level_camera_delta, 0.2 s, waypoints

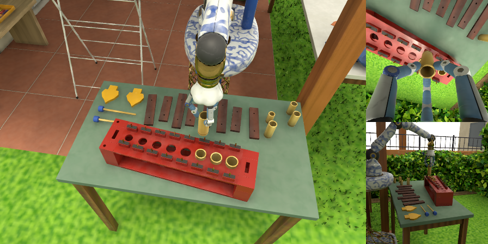R 68 630 510, 0 100 1, 96 0 -29, 30, tips 0 -23 146, 20 12 146, -20 11 146. Base. Camera 901, 0 79 61, 100 0 0

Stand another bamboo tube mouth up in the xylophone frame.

R462510473499500500485t500508497i489494495m511494495
